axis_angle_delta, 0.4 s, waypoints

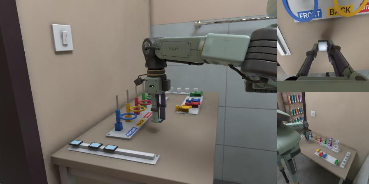R 563 169 67, 0 1 -100, -5 -100 -1, 28. Base. Camera 313 834 324, 42 -88 -22, -90 -42 -5

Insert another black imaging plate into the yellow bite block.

position: -2.7 -14.6 0.3; rotation: -0.10 -0.03 -0.99 5.6; gripper: 2.5
base: 0.0 0.0 0.0
